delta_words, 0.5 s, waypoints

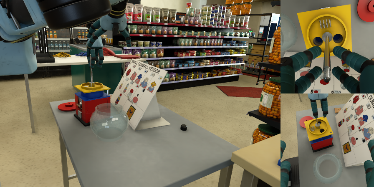R -109 36 755, -23 66 71, 95 0 30, 112, tips 19 -70 129, 19 69 130, -19 69 130, -19 -70 129. L -208 163 964, 0 100 -1, -46 0 89, 16, tips 19 16 131, 19 -16 131, -19 -16 131, -19 16 131. Base. Camera 432, 1 30 96, 100 -3 0

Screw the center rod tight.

R right 0i500500500 L right 0 cw 1 close 13t500492500i500506500m500507500r500494500
